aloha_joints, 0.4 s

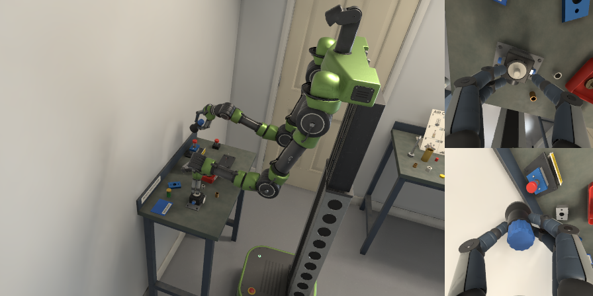R joints 0 7 102 -32 -42 -133, 676 -267 1103, 56 -5 -83, -71 50 -50, 28, tips 0 -24 144, 12 23 146, -12 21 145. L joints -6 10 84 38 -82 105, 548 107 954, 2 1 -100, 18 -98 -1, 42, tips 0 30 145, 12 -29 146, -12 -28 146. Torso joints 809. Base. Camera 173 1297 2094, 18 -80 -57, -96 -27 9
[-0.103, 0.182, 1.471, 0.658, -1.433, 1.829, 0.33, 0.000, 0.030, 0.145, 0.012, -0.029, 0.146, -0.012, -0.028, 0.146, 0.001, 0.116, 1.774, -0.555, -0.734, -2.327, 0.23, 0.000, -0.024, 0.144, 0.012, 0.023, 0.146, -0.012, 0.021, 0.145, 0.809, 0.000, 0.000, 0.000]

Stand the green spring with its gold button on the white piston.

[-0.112, 0.191, 1.490, 0.612, -1.251, 1.692, 0.32, 0.000, 0.030, 0.146, 0.012, -0.028, 0.147, -0.012, -0.028, 0.147, 0.001, 0.117, 1.771, -0.556, -0.733, -2.326, 0.11, 0.000, 0.009, 0.129, 0.012, -0.004, 0.135, -0.012, -0.004, 0.135, 0.809, 0.000, 0.000, 0.000]
